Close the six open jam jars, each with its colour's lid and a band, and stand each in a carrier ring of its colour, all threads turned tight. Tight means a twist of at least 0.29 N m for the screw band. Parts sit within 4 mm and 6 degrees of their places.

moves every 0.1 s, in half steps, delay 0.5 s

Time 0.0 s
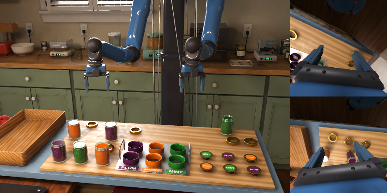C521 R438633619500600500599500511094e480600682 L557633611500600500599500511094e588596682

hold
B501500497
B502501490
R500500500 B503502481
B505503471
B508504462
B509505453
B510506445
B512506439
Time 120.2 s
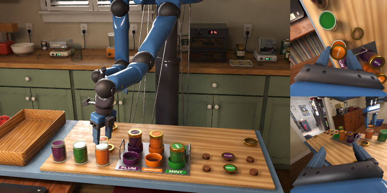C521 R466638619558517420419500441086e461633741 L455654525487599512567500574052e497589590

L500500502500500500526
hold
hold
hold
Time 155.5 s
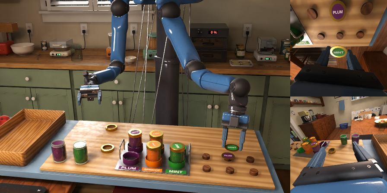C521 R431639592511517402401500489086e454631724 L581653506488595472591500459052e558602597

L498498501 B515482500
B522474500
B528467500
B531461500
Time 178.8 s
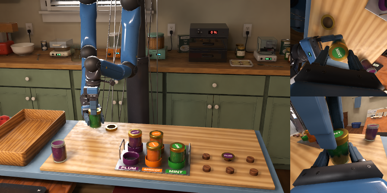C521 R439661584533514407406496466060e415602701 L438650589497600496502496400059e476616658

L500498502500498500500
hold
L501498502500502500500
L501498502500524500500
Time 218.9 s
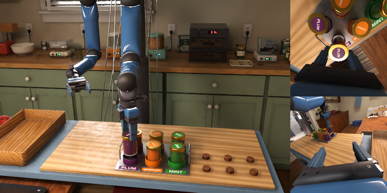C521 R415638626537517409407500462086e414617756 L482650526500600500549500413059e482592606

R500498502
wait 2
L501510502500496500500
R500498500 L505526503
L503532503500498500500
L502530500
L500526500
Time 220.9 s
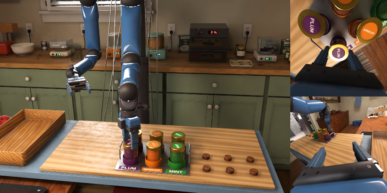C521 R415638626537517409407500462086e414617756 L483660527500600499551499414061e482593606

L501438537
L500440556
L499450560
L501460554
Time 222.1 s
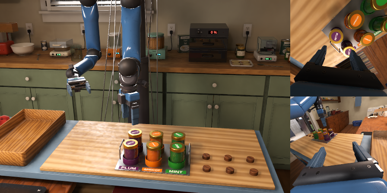C521 R415638626537517409407500462086e414617756 L483640544500600499551499414074e482604621

hold
hold
hold
hold
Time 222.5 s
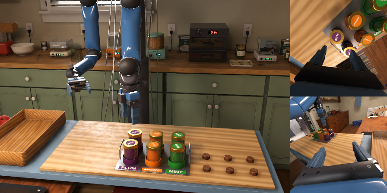C521 R415638626537517409407500462086e414617756 L483640544500600500551499414074e482604621

hold
hold
hold
hold
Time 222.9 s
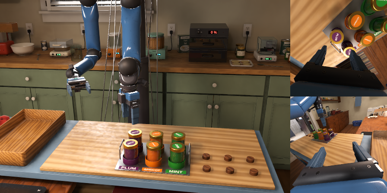C521 R415638626537517409407500462086e414617756 L483640544500600500551499414074e482604621

done
